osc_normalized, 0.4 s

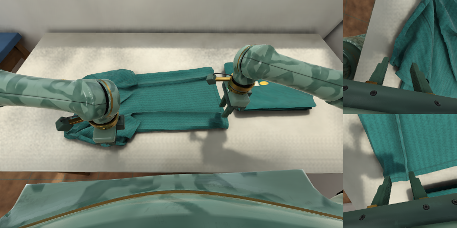R 390 -215 865, -9 3 -100, 99 -6 -9, 37. L 306 183 884, 0 22 -98, 100 7 2, 46. Base. Camera 147 -3 1311, 46 -2 -89, -5 -100 0

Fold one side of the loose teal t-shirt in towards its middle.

[0.008, -0.039, -0.007, -0.028, 0.035, 0.163, 0.33, -0.048, -0.018, -0.008, -0.026, 0.003, 0.192, 0.17, 0.000, 0.000, 0.000]
